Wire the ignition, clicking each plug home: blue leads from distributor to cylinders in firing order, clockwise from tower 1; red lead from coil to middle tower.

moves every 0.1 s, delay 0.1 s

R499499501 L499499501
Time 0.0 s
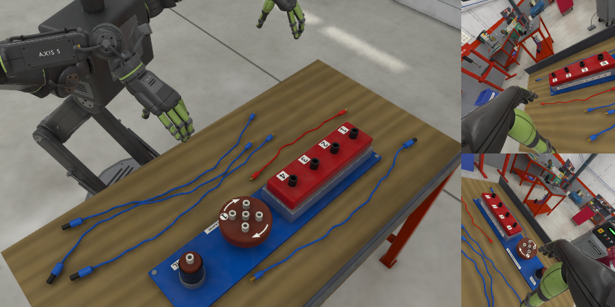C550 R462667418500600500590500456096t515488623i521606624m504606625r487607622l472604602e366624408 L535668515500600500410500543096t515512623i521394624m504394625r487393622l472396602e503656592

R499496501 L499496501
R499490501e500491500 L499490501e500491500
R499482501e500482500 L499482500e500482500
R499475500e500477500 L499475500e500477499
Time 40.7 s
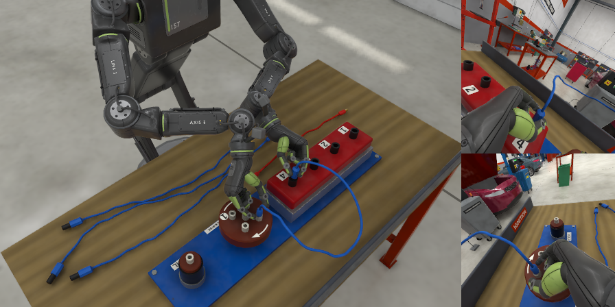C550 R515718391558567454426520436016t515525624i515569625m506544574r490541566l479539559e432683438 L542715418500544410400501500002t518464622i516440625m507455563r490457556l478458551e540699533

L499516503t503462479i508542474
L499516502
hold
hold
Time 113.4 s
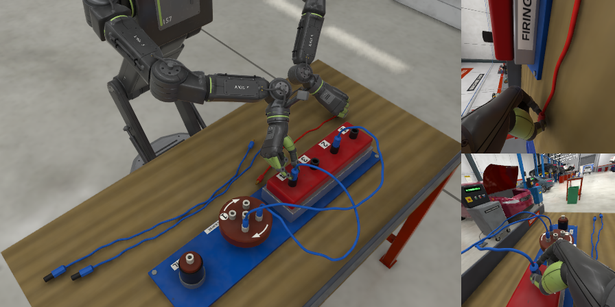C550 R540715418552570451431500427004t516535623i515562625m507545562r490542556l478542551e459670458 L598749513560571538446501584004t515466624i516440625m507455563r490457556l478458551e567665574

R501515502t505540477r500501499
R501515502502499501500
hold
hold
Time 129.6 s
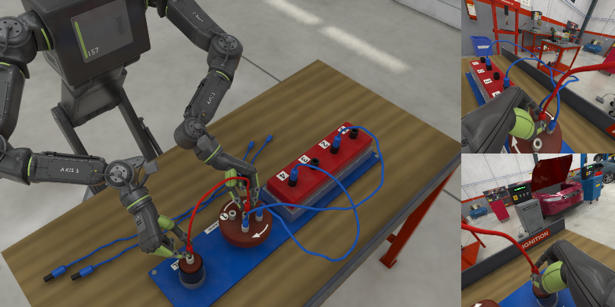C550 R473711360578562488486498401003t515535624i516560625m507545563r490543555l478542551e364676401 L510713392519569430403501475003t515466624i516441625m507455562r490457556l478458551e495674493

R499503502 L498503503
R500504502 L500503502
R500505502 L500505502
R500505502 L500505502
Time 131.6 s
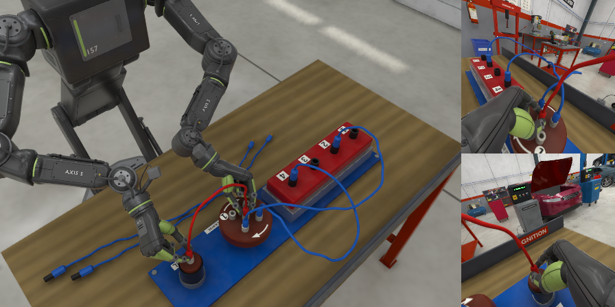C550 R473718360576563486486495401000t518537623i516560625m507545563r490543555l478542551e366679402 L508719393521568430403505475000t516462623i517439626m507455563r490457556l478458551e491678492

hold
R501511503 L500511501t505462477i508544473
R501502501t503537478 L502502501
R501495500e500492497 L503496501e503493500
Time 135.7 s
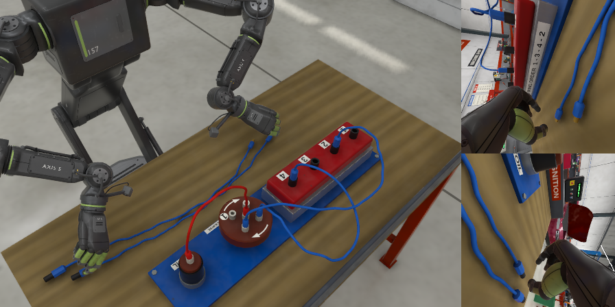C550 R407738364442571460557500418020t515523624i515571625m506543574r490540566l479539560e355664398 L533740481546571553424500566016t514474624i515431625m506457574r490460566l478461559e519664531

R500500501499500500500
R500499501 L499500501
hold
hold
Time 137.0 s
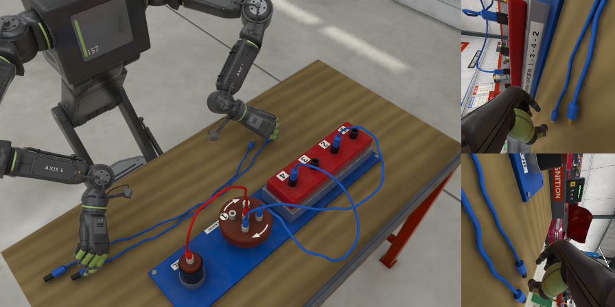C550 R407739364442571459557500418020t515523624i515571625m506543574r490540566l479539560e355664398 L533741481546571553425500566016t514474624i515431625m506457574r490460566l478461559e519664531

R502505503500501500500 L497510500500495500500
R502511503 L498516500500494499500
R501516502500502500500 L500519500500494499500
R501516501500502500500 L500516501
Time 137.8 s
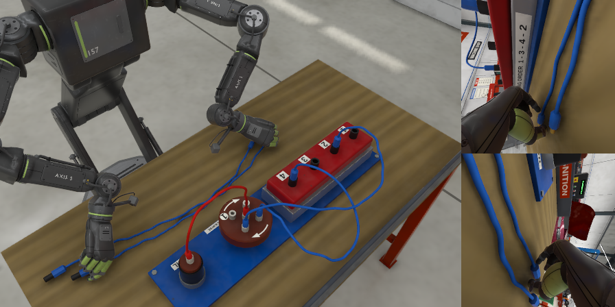C550 R407748365440571462554500416020t515523624i515571625m506543574r490540566l479539560e360669399 L532749481542570557419501559015t513474624i514431625m506457574r490460566l478461559e516670526

Lt502501500
R500501501 Lt503501500
hold
Rt500504500i500497500 Lt502496500i501504500
R500498501 L499501501
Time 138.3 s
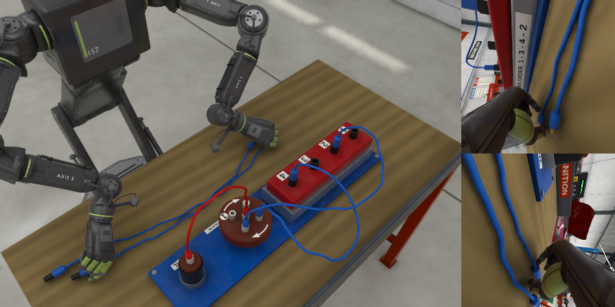C550 R408748365440570462554500416019t515523624i515570625m506543574r490540566l479539560e361670399 L532749481542570557419501558016t514475624i515432625m506457574r490460566l478461559e516670526

R500496501t500504500i500496500 L499499501
Rt500504500i500496500 L499498502t501496500i501505500
R499497501i500496500 Lt501496500
Rt500503500i500496500 Li500505500
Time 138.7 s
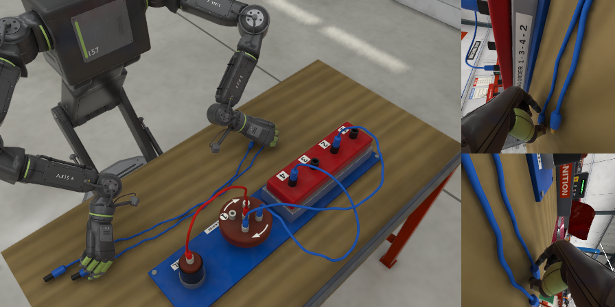C550 R408748365440571462554500416011t515528624i515566625m506543574r490540566l479539560e360669399 L532749481542571557419500559009t515470624i515435625m506457574r490460566l478461559e516670526

Rt500503500i500496500 Lt500497500i500505500
Rt500503500i500496500 Lt500497500i500505500
Rt500504500i501495500 Lt500497500i501505500
R500498501t500504499i501495499r500500499 Li501504499
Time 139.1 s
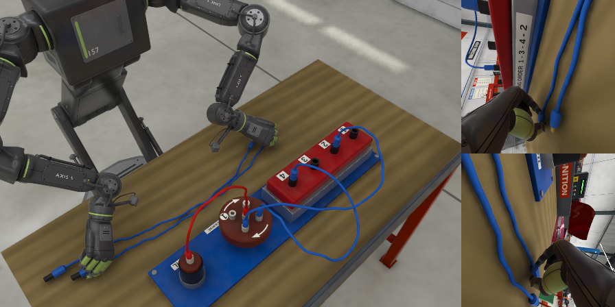C550 R408748365440571462554500416008t515530624i515563626m506543574r490540566l479539560e360669399 L532749481542571557419500559005t515467624i515439626m506457574r490460566l478461559e516670526

R500495501t501515496i502486495m500500498r500500497l500500498 L500498501t501489496i502513495m500500498r500500498l501499499
R501492501500501499500t503525490i504476489m500500497l501500497 L500496501499500501500t502479492i504521491m500500497r500500497l501499497
R503486503500502496500t503529488i505472487m500500497r500500497 L501491501497500502500t503477491i504522491m500500497
R507480506501503493500t503531487i505472487m500500497r500500497l501501497 L501487500495501504500t501486495i501513495m500500497r500500497
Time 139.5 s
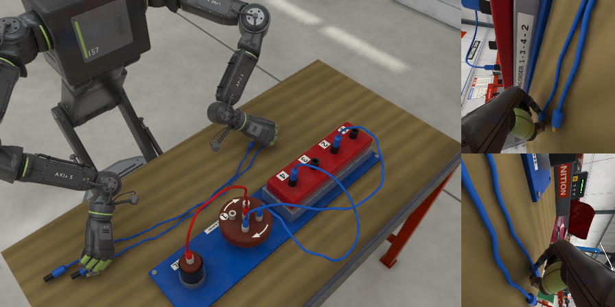C550 R408745365441572463553499415005t515532624i516560625m506544571r490540563l479539557e359668399 L532747481540572556419500559002t515466624i519441625m506457571r490460564l479460557e517669528

R514476510501505489500t503527489i505475489m500500497 L502483499493501507500t502488496i499512495m500500497r500500497l500500498
R522474513501507486500t502519494i502483494m500500497r500500497l500500498 L504479498491501509500m500500497l500500498
R529474517501507484500t502513496i501487496m500500497r500500497l500500498e510493499 L506476497488502510500t505488496m500500497r500500497l500499498
R535475521502508483500i502487496m500500497l500500498e516494499 L508474495486502512500
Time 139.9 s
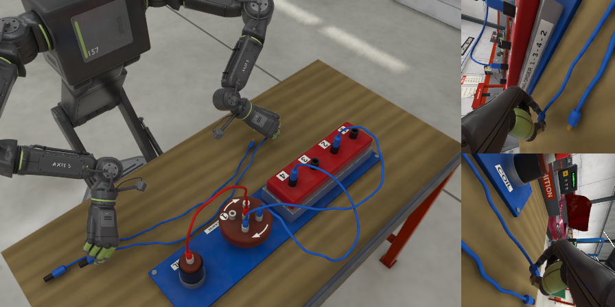C550 R418735371454583469544491411005t515532624i515561625m506544568r491540560l479540555e359665398 L533740479532583545420498561003t515466624i517441625m506456568r490460561l479460555e520663538

R536477522502508482500m500500497r500501497l500501498e518498500 L509474494486502513500i501512496m500500497r500499497l500499498
R534480521501508482500m500500497l500501498 L509477494486502513500
R530483519501508483500 L508479494487502512500m500500497r500499498l500499498
R527487517502508483500m500501498r499501499l500501498 L507481495487502512500e500490525
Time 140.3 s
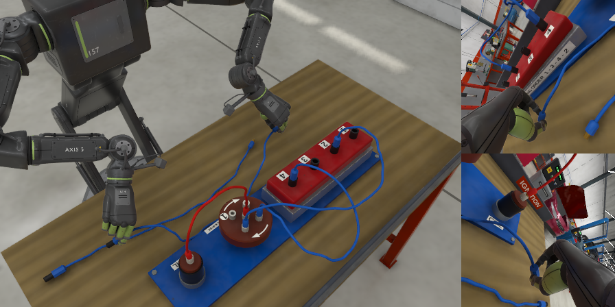C550 R433727380474593475529483406006t515532624i515561625m506544564r491541557l479541552e366665398 L537730476516595526423496564003t517466624i516441625m506456565r490459558l478459552e522657552

R522489514502507484500e512503502 L506484496488501510500t500487496m500499498r500499498l500499498
R519491512501506486500 L505486497490501508500
R515491509501505490500t502513496r500501499 L504488497493501506500
R511495508501503494500 L503493498495501504500t501488496r499498499
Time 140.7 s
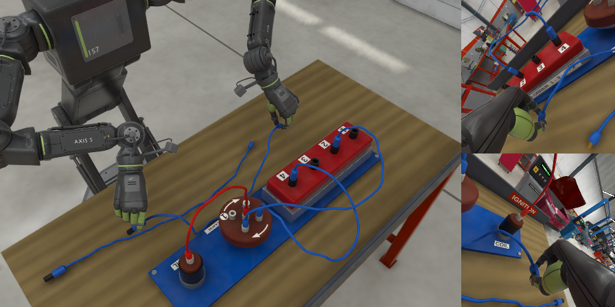C550 R443723385492597479516480403006t515532624i515561625m506545563r490542556l478541551e370666399 L539725474504599511425495566003t516466624i516441625m506455563r490458556l478458551e521654559

R507496505500501496500 L502494498497500502500
R504497503 L500496499
hold
hold
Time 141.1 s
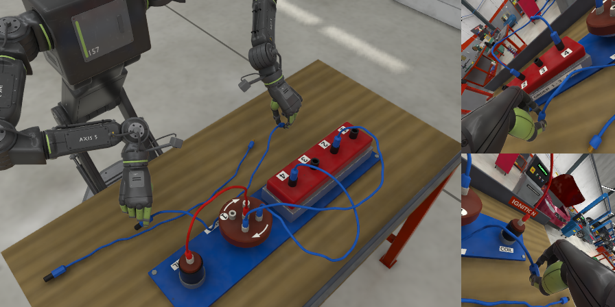C550 R446722387495598479515480403006t515532624i515561625m506545563r490542556l478541551e371667399 L540723473502600508425496566003t516466624i516441625m506455563r490457555l478458550e521654560

hold
hold
hold
L498499500
hold
L498499500
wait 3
B500506500
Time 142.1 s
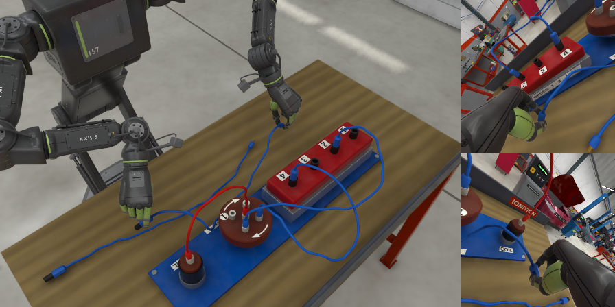C550 R446722387495598479515480403006t515532624i515561625m506545563r490542556l478541551e372667399 L540724473502600509425496566003t516466624i516441625m506455563r490457555l478458550e521654560

B500516500
B501527500
R503498504 B501537500
Lt500488496 B501546500
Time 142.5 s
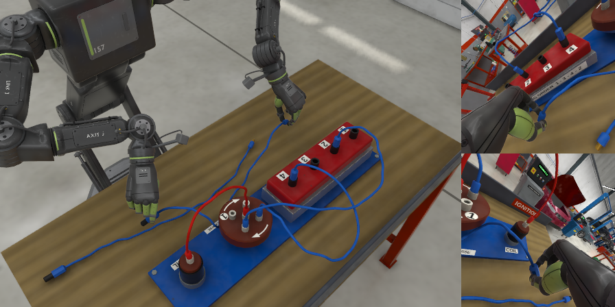C550 R453722393495598479515480403006t515532624i515561625m506545563r490542556l478541551e380667406 L547723479502600509425496566003t516466624i516441625m506455563r490457555l478458550e529654567

B500552500
B501556500
B501558500
B501557500
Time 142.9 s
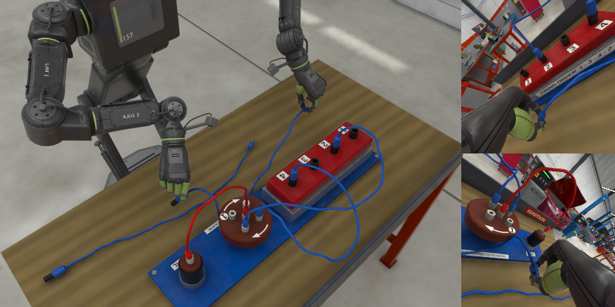C550 R472722409495598479515480403006t516532624i515561625m506545563r490542556l478541551e398667422 L566723495502600509425496566003t516466624i516441625m506455563r490457555l478458550e547654582

B501554501
B501549501
B500542500
B500533500
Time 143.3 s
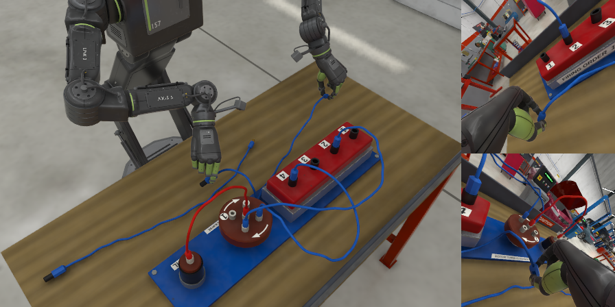C550 R489722423495598479515480403006t516532624i515561625m506545563r490542556l478541551e414667436 L583724510502600508425496566003t516466624i516441625m506455563r490457555l478458550e564654596

B500522500
B500511500
hold
hold
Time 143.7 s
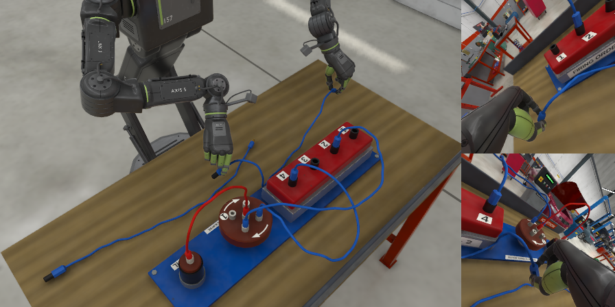C550 R493722427495598479515480403006t516532624i515561625m506545563r490542556l478541551e418667440 L587724514502600508425496566003t516466624i516441625m506455563r490457555l478458550e568654600

hold
hold
hold
hold
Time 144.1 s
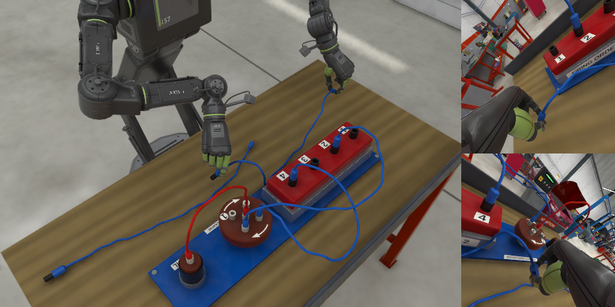C550 R493722427495598479515480403006t516532624i515561625m506545563r490542556l478541551e419667440 L587724513502600509425496566003t516466624i516441625m506455563r490457555l478458550e568654600

hold
hold
R498498500
R499495500 L499496500
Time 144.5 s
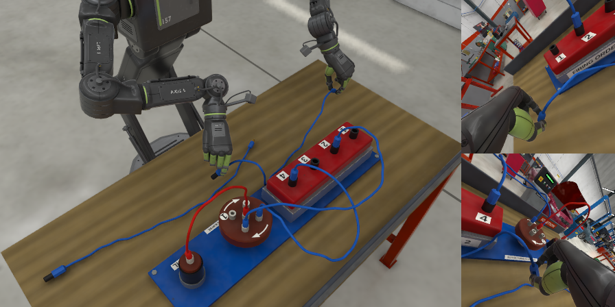C550 R493722427495598479515480403006t516532624i515561625m506545563r490542556l478541551e419667440 L587724513502600509425496566003t516466624i516441625m506455563r490457555l478458550e568654600

R500489500500500499500 L499493500499499500500
R502480501500501497500 L498489498498498500500
R504471501500503495500 L497485496497497500500
R509462501501504492500 L496479492495495501500
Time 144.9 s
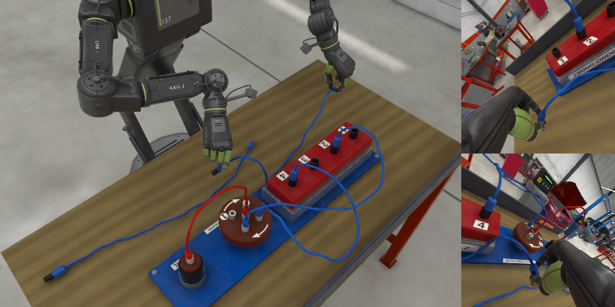C550 R494714427498598479512479403006t516532624i515561625m506545563r490542556l478541551e418664439 L586720512502600506423497564003t516466624i516441625m506455563r490457555l478458550e568653601

R515456501501505489500e506485499 L496476489493492501500
R523455502501506487500e515484501 L494472485491490501500
R531457503501507485500e521488503 L493469481490489502500
R539464504501508483500e528493506 L492467478488488502500
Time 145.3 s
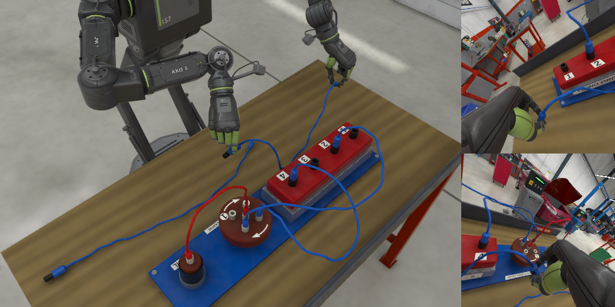C550 R505695428515597480500480402006t515532624i515561625m506545563r490542556l478541551e424658440 L584708505499600493415503553003t516466624i516441625m506455563r490457555l478458550e568651599

R545473504502508482500t501514495i503484494m500500499r500501500e534495509 L492466477488487501500
R549484505502508482500t501516495i503482493 L491467476488487502500
R550493505501508482500t502519494i504480492 L491468477487487502500
R551503505501508481500t503522492i504478491 L491470479487487501500e500492483
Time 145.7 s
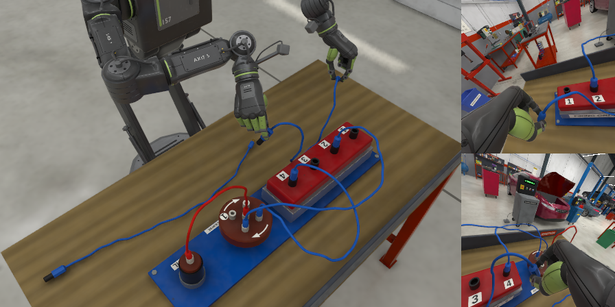C550 R527688430537590479483485403006t515532624i516561625m506545562r490543556l478541551e439658445 L581694494500597474406509534003t516466624i516441625m506455563r490457555l478458550e569648592

R550511506501508481500t503526490i504475489 L491474481488487501500
R545519505501507482500t504528488i504472487 L492477483488488502500
R539523505500506483500t505529488i503471486 L493480484489489502500
R531525504500506486500e522517520 L494483487491491501500
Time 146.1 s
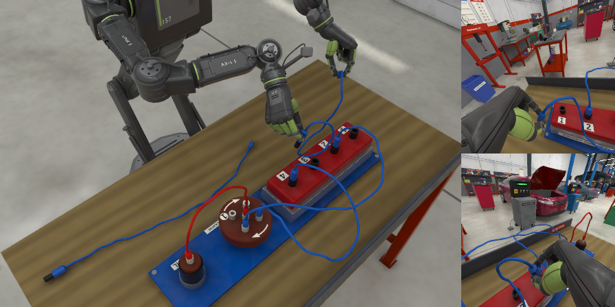C550 R548695431557579476469493405005t513533624i516560625m506545562r490543556l478541551e453666454 L579684486503591458402510514003t516466624i516441625m506455563r490457555l478458550e568646585

R523524503501505489500t507529488 L494485489493493501500
R514522502500503492500 L495487491495494500500
R507519501500502494500 L496490492497496500500
R503514500 L497493495
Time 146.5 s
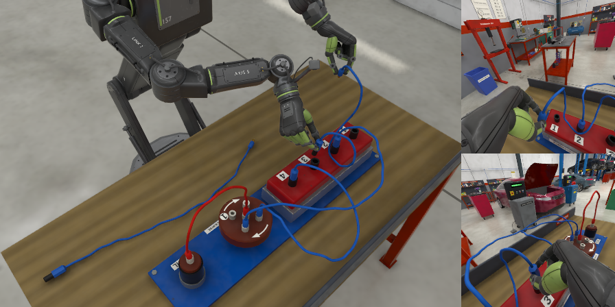C550 R556704432565571472463498407005t515532624i516560625m506545562r490543556l478541551e459672460 L577679481507587451401510505003t516466624i516441625m506455563r490457555l478458550e568645580

R500508501 L497495497
R499502501
hold
R498499500
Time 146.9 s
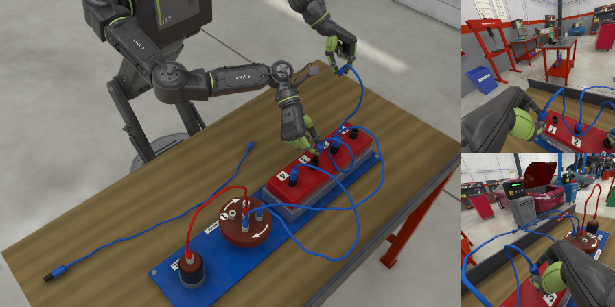C550 R557707432565571472463498407005t516532624i516560625m506545562r490543556l478541551e459673460 L577678481507587451401510504003t516466624i516441625m506455563r490457555l478458550e568645579

hold
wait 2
R497500501500500497500
R496501501500500494500
R496503501499500493500
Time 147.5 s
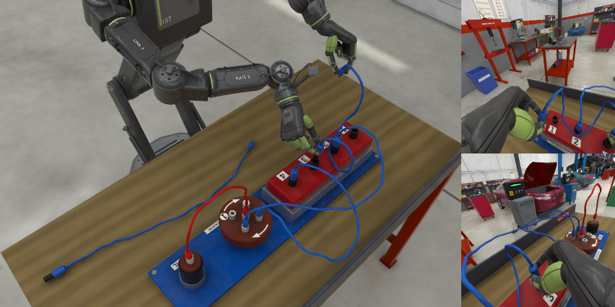C550 R556707432567569472463499407005t516532624i516560625m506545562r490543556l478541551e457675460 L577678481507587451401510505003t516466624i516441625m506455563r490457555l478458550e568645580

R496503501499500494500
R497503500
R498504500
R499506501
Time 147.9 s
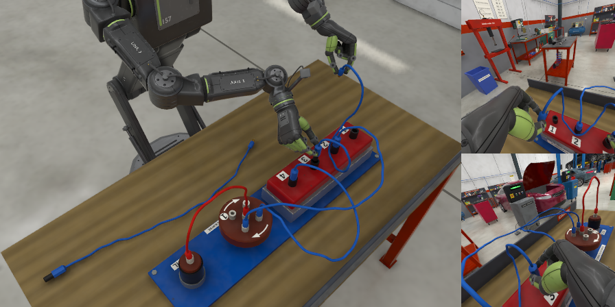C550 R556709432571564472463500407005t516532624i516560625m506545562r490543556l478541551e456677459 L577678481507587451401510505003t516466624i516441625m506455563r490457555l478458550e568645580

R499506501
hold
Rt503526490i505475489
Rt502518494i503482493r499500499l500501500
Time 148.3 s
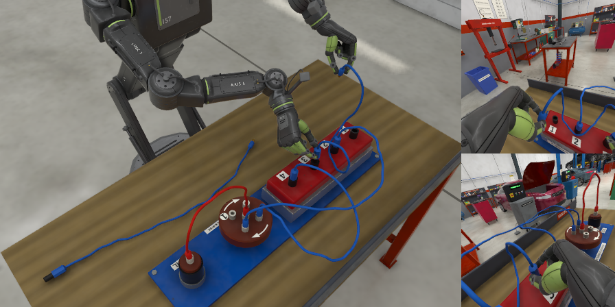C550 R556711432571564471463500407005t516532624i516560625m506545562r490543556l478541551e456678460 L577678481507587451401510505003t516466624i516441625m506455563r490457555l478458550e568645580

Rt501513496i502487496
R499500500t502516495i503485495
R499503500t502520493i503481493
R499507501t502521493i503479492e501501502
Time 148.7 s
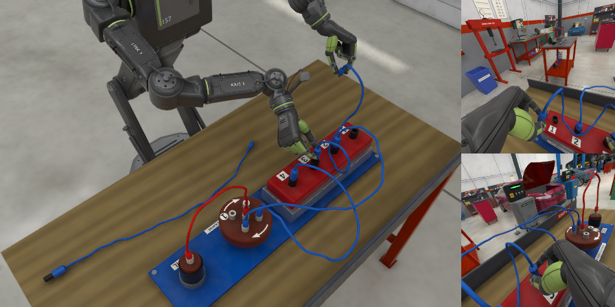C550 R556711432571564472463500407006t516532624i516561625m506545562r489543555l478542550e456678460 L577678481507587451401510505003t516466624i516441625m506455563r490457555l478458550e568645580

R499510501t502525490i504475489e501501502
R499513501501500500500t503529487i506471486
R499514502t504533485i507467483
R499514502t503536482i506463479
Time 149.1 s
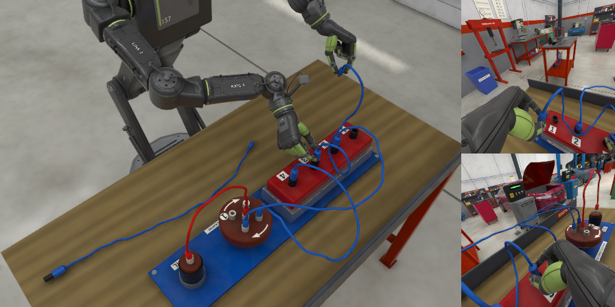C550 R556714432572563471463500407005t517533624i517561625m506545562r489543555l478542550e456679460 L577678481507587451401510505003t516466624i516441625m506455563r490457555l478458550e568645579

R499517502t503539479i508460476
R499519503t504541476i509459474
R500519503
R500518502t502540477
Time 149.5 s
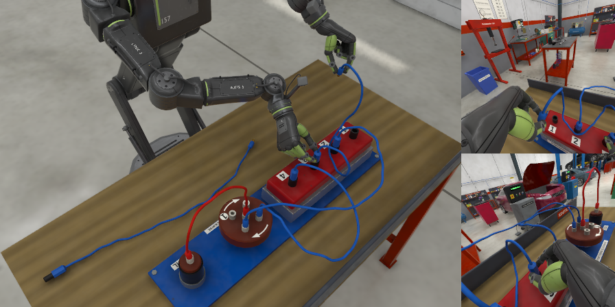C550 R556715432573562470463500407003t520535623i516562625m506545562r489543555l478542550e456680461 L576678481507587451401511505003t516466624i516441625m506455563r490457555l478458550e568645579

hold
hold
R500518502
R501519504
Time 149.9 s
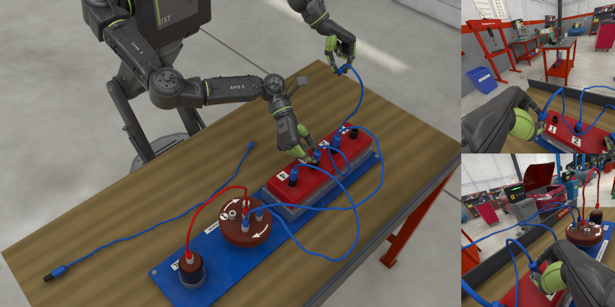C550 R556715433573562470463499407003t520537622i516564625m506545562r489543555l478542550e457680461 L576678481507587451401510505003t516466624i516441625m506455563r490457555l478458550e568645579

hold
hold
hold
R501519504
R502519506
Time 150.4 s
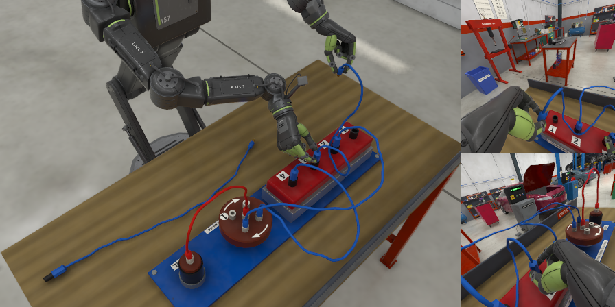C550 R556715433573562470462499407002t520538622i516565625m506545562r489543555l478542550e457680462 L576678481507587451401511505003t516466624i516441625m506455563r490457555l478458550e568645579

R502519506
R501519506
R500514505t503534479
R499514504503499501500
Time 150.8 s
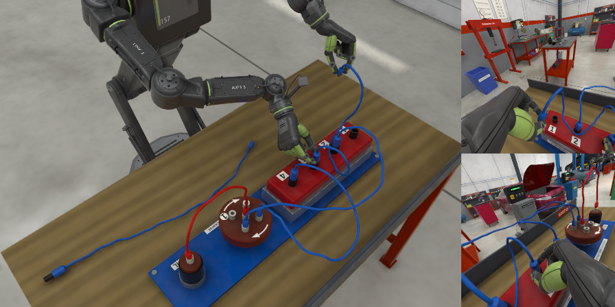C550 R557716434572562469462499407001t519540621i516568625m506545562r489543555l478542550e457681462 L577678481507587451401510505003t516466624i516441625m506455563r490457555l478458550e568645579

hold
R500514504
hold
hold
R499505500
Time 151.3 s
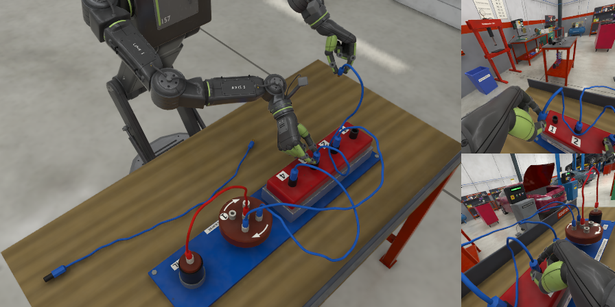C550 R557716434572562469462498407001t519540622i516568625m506545562r489543555l478542550e457681462 L577678481507587451401510505003t516466624i516441625m506455563r490457555l478458550e568645579

R498497497
R498496497
R497497498
hold
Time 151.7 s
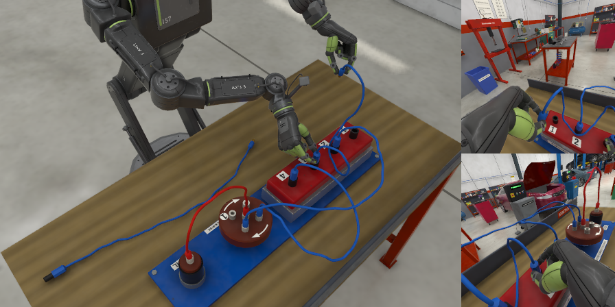C550 R557716433572564471463500407002t516539622i515567625m506545562r489543555l478542550e457680461 L577678481507587451401510504003t516466624i516441625m506455563r490457555l478458550e568645579

hold
R498500499t504528486i507463484
Rt501510496i502487497
R497496499t500499500i500502500
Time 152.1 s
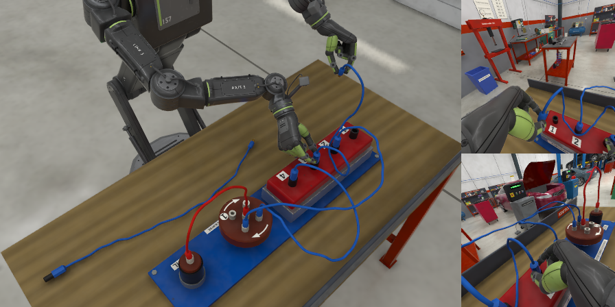C550 R556715433572563471463500407003t516537623i515565625m506545562r489543555l478542550e456680461 L577678481507587451401510504003t516466624i516441625m506455563r490457555l478458550e568645579

R497490500500499501500t500499499i500505500e500492496 L499498499
R494481502500497504500t500497499i500507500 L499498498
R489473505499495507500t500489500i500508500m500499505r500498504l500498503 L498498498499499500500
R482469508498492511500t500488501i500503500m500499506r500499503l501497505 L498500496
